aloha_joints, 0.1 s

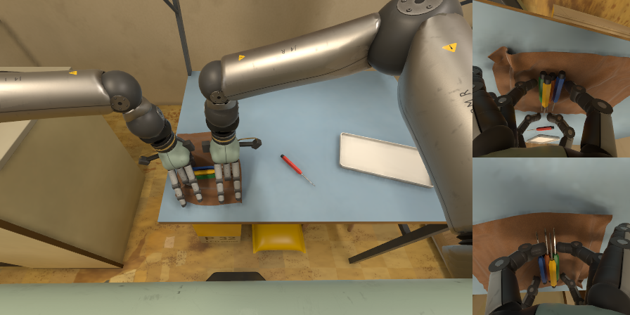R joints 102 4 -113 95 -67 13 -6, 466 26 22, -6 -1 -100, -99 -11 6, 13, tips 0 -16 129, 23 100 132, 0 14 130, -23 103 129. L joints 96 45 -107 118 -61 0 -11, 463 130 21, 3 -26 -96, 99 12 0, 45, tips 0 32 145, 23 -102 129, 0 -30 147, -23 -98 133. Torso joints 680. Base. Camera 127 1 576, 57 -1 -82, -1 -100 0
[1.667, 0.784, -1.876, 2.054, -1.067, -0.001, -0.200, 0.35, 0.000, 0.032, 0.145, 0.023, -0.102, 0.129, 0.000, -0.030, 0.147, -0.023, -0.098, 0.133, 1.786, 0.068, -1.979, 1.658, -1.167, 0.235, -0.103, 0.10, 0.000, -0.016, 0.129, 0.023, 0.100, 0.132, 0.000, 0.014, 0.130, -0.023, 0.103, 0.129, 0.680, 0.000, 0.000, 0.000]

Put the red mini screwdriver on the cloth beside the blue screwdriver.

[1.667, 0.784, -1.876, 2.054, -1.067, -0.001, -0.200, 0.36, 0.000, 0.032, 0.145, 0.023, -0.102, 0.129, 0.000, -0.030, 0.147, -0.023, -0.103, 0.129, 1.790, 0.069, -1.977, 1.661, -1.169, 0.238, -0.102, 0.10, 0.000, -0.016, 0.129, 0.023, 0.103, 0.129, 0.000, 0.014, 0.130, -0.023, 0.102, 0.129, 0.680, 0.000, 0.000, 0.000]
